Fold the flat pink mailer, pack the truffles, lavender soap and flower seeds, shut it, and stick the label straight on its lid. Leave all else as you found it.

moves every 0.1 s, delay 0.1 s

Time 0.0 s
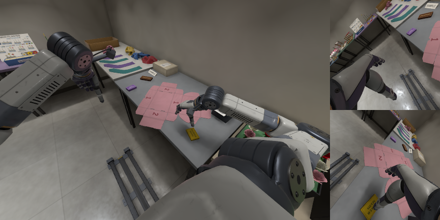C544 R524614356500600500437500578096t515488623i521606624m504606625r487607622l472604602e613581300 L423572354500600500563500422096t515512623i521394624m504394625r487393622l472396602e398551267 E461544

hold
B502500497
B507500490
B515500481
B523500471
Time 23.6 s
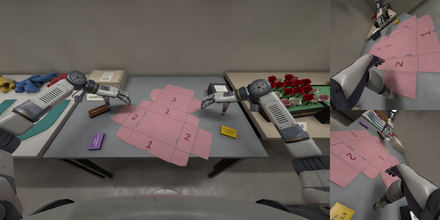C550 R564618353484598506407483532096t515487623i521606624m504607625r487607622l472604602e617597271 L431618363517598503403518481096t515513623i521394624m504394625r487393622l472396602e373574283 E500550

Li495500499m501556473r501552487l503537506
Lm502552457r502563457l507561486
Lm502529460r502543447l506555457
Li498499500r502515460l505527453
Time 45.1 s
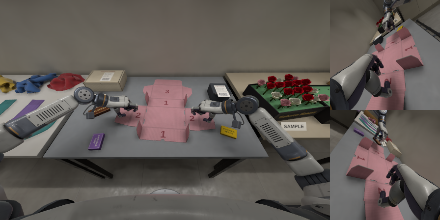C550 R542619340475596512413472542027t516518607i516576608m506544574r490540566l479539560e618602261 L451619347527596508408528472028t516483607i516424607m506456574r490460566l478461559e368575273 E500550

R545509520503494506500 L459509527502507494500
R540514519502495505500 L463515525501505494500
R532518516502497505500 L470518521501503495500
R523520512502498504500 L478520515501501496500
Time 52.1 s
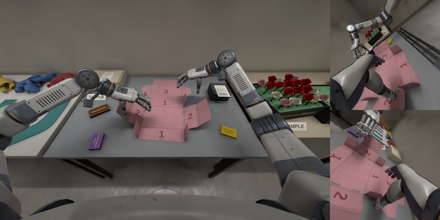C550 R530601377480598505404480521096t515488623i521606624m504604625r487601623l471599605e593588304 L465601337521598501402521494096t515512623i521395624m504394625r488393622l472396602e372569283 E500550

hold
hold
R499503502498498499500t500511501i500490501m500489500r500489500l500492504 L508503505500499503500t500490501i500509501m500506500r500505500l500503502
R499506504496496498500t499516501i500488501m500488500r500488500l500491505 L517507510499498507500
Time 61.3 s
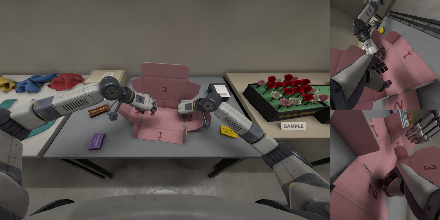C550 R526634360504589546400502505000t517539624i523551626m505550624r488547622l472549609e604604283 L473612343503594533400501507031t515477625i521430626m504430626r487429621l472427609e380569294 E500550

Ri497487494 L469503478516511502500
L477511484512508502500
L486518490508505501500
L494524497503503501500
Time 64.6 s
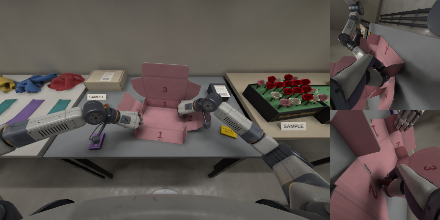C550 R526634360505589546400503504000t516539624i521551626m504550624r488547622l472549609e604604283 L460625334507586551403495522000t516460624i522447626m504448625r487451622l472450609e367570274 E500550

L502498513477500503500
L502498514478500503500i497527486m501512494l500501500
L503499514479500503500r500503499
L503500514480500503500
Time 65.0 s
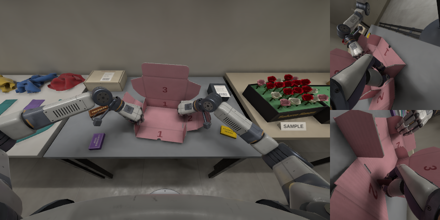C550 R526635360505589546400503504000t516539624i521551626m504549624r488547622l472549609e604604283 L461625338503598519403498524000t517459624i521447626m507448624r489454620l472451609e373570286 E500550

L503501515480500503500r500499500
L502502515481500503500t503463478i497525487r500502499
L502503515481500503500
L503504514480500503500r500501500
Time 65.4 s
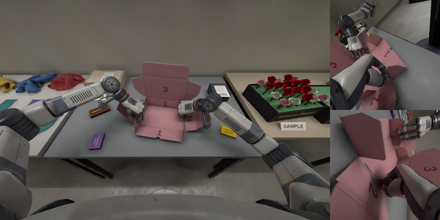C550 R526635360505589546400503504000t516539624i521552626m504549624r488547621l472549609e604604283 L461624342499600491403502524000t517459624i522448626m509448624r488456619l472451609e382572296 E500550

L503506515481499503500e528502523
L502507514486499503500r500501500
L502509514492500502500
L502511513496500501500
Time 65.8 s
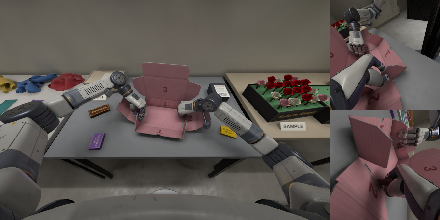C550 R526635360505589546400503504000t516539624i521552626m504549624r488547621l472549609e604604283 L462625346496595468403504523000t517459624i522447626m509448625r488457619l472451609e393573305 E500550

L501513513
L501516514m496514493
L501518514
L501520512t502465479m496515491r502504498
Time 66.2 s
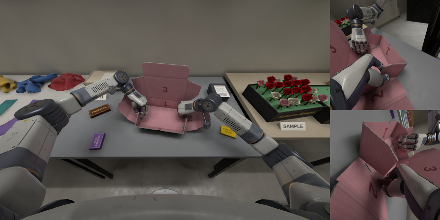C550 R526635360505589546400503504000t516539624i521552626m504549624r488547621l472549609e604604283 L463627350497594466403505523000t518458623i522447626m509447626r487455621l472451609e399574309 E500550

L500521510t501465480r502507496
L500521508t500466480r503509495
L500520507m499514492r503511494
L500517504
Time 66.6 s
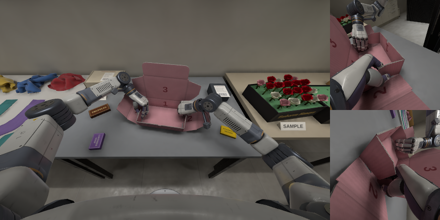C550 R526635360505589546400503504000t516539624i521552626m504549624r488547621l472549609e604604283 L463631354496594465403505523000t519458623i522447626m505447625r487452623l472451609e403576311 E500550

Lt499466480m501511494r502513492
L501511501t498464480m503508496r500511492l501502499
hold
Lt497464480i497524488m500510495r503512492
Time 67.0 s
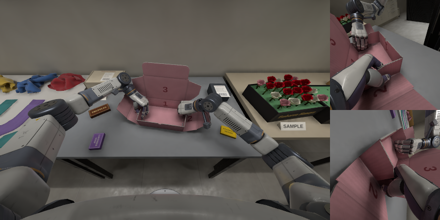C550 R526635360505589546400503504000t516539624i521552626m504549624r488547621l472549609e604604283 L463632354496594465403505524000t520459623i521448626m505449625r488452622l472452609e404576311 E500550

hold
hold
hold
R504517498 L500509502501500501500t497464480i497523488m501509495r504514492l501500500
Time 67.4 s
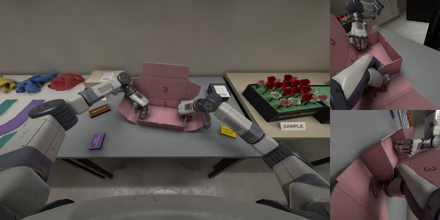C550 R526635360504589546400503504000t516539624i521552626m504549624r488547621l472549609e604604283 L463632354496594466403505524000t519460624i522448626m503449625r487452622l473452609e404576311 E500550

R504514498497501498500 L500508503
R504510498497502498500 L501507505501501501500t496464480m502508495r504514491
R504506499 L501505505
R504504502498499499500 L503505502501497501500t495464480m502508496r504514491l499500500
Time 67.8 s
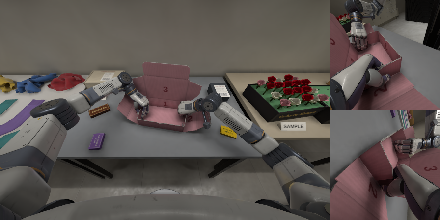C550 R526634359506589544400504506000t516540624i521552626m504550624r488547621l472549609e604604283 L463632355495594465403505526000t519460624i521448626m503449625r487453622l474452609e406576311 E500550

R504502506499496499500 L504505498501494500500
R505503510499493499500 L505506495501492500500
R505503512499492499500 L506506492501491501500t494463480i497522489r504515490l500501500
R504504511500492500500 L505506492501491501500e484500491
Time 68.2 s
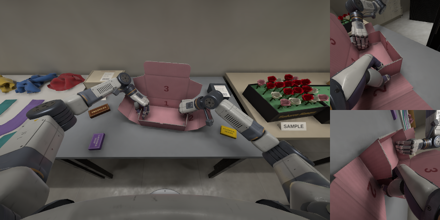C550 R528634361503590544400505499000t517540624i521552626m504549624r488546621l472549609e604602284 L465632353498594465402504518000t518460624i521449626m504450625r487453621l473451609e403576310 E500550

R503504509500493500500 L505507492501492500500
R503503506 Lt494463479i497521489m501506496r503514491l501501499
hold
hold
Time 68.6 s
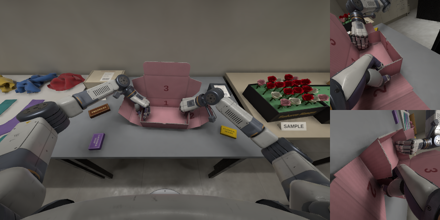C550 R528634364500590544401505491000t517540624i521552626m504549624r488546621l472549609e603601286 L466632351500594466401504511000t518461624i522449626m504450625r488453621l472452609e399576307 E500550

hold
R501506500504500499500 L500508500500500501500t493463479m500506497r504515490l501500500
R501508498509501499500 L500509501500501501500
R501511497511502498500t503540476i497475486 L500510502501502501500
R501513496511502498500 L500510503501503500500
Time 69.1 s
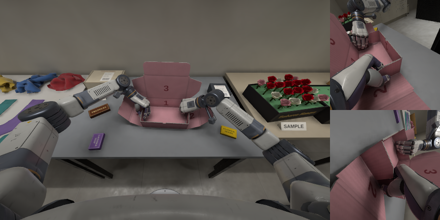C550 R529634364501586550400506492000t517540624i521552626m504550624r488546621l472549609e605602284 L466632351500594465401504512000t518461624i521449626m504450624r487454621l474452609e399576308 E500550

R501514495511502498500 L500511504501503500500
R502516495510501498500 L500510504
R502515496508500498500 L500509503501501501500
R502515497507500497500 Lm501505498l499500500
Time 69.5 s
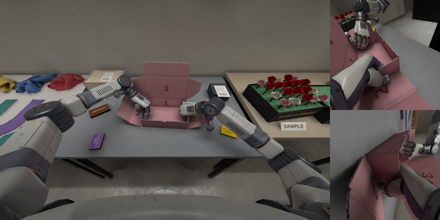C550 R529634363503577563400508496000t516539624i521552626m504550625r488547622l472549609e607604278 L466633352499594465401505516000t518461624i521449626m504450624r488455620l474452608e402577309 E500550

R502514497506500497500
R502514497506499497500
R502514498
hold
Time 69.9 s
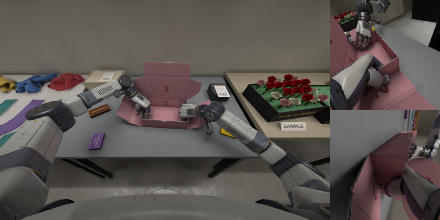C550 R529634363504570571401510496000t516539624i521551626m504550625r488547622l472549609e608605275 L466634352498594465402504517000t517461624i521449626m505451625r488455620l473452609e402577310 E500550

R502514498503500499500
hold
hold
L500504502t498472486i498516492m500503498r502508495
L500500502t497490496i499506498m500501499r501504498
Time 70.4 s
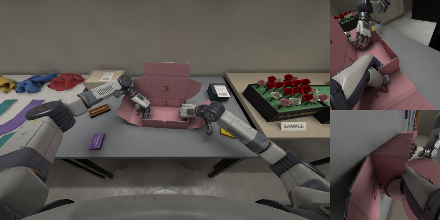C550 R529634363505570572401511496000t516539624i521552626m504549624r488547621l472549609e608605275 L466634352498594465402504517000t517461624i521449626m505451625r488455620l473452609e402577310 E500550

L501493502500499500500t500501500i500499500m500499500r500499500l500499500
L502484503t500503500i500497500m500497500r501497500l500497500
L502474503502498500500t500504500i500494500m500495500r500496500l500495500
L502467504504497500500t498516499i500482499m500484500r500475501l498480501
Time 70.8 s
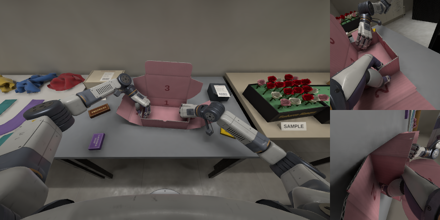C550 R529634362505570572401511496000t516539624i521552626m504549624r488546621l472549609e608605275 L466632352498594465401504516000t518463625i521447626m505450625r487454620l473451609e402576309 E500550

L498464504509496499500t498527499i500472499m500472500r499468502l499470501e480482493
R502514499 L494464506514495497500t498524500i500477500m500476501r499470501l501476501e473480488
L482467509515494495500t499514500i500484500m499483500r501484500l501484500
L471474512514494493500m499491500r501491500l501492499
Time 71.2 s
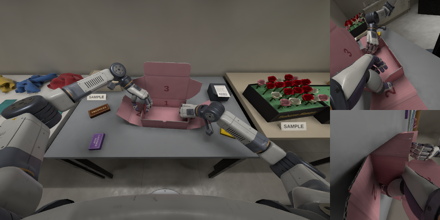C550 R529634362505570572401511496000t516539624i521551625m504549624r488546621l472549609e608605275 L466615355502597478401505511048t516487624i521422625m505424625r486424622l472423610e394568306 E500550

L459480516514494492500r501496500l500493499
L453486517513494491500
L452492514513495490500e473500471
L453499511513496488500
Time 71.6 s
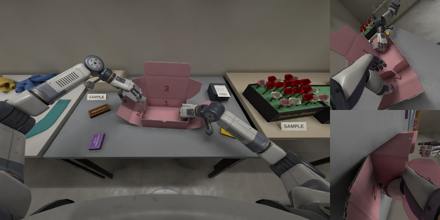C550 R529634363505570572401511496000t516539624i521551625m504549624r488546621l472549609e608605275 L453606360512599497401513505060t515491624i522416625m504416625r487416622l473414609e381566296 E500550

L455505507513498487500
L457510505512499487500
L460518505510499487500
L467526504507500488500
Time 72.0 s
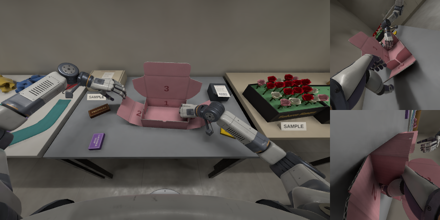C550 R529634363505570572401511496000t516539624i521551625m504549624r488546621l472549609e608605275 L433606365530594517405530504061t515491624i522415625m504416625r487415622l473413609e372570283 E500550

L478535503504501490500
L492537503501502492500e509517504
L507528502500502495500
L518514501500501497500
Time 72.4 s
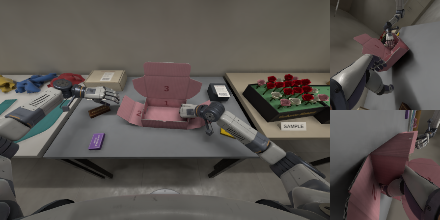C550 R529634363505570572401511496000t516539624i521551625m504549624r488546621l472549609e608605275 L421619366547585525412546508061t515491624i522415625m504416625r487415622l473413609e373578281 E500550

L525500500500501496500
L528489499500502495500
L531484500500502494500
L532482500501503494500
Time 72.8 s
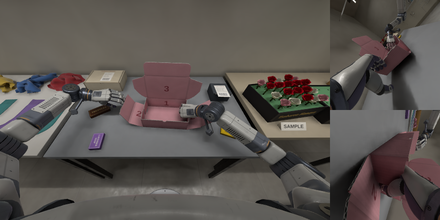C550 R529634363505570572401511496000t516539624i521551625m504549624r488546621l472549609e608605275 L430620366553581524415552510060t515491624i522415625m503416625r487415622l473413609e375581282 E500550

L533486501503505492500
L534489502505506490500m501500501
L535493503505507489500e521524510
L535496503506508490500e525525512
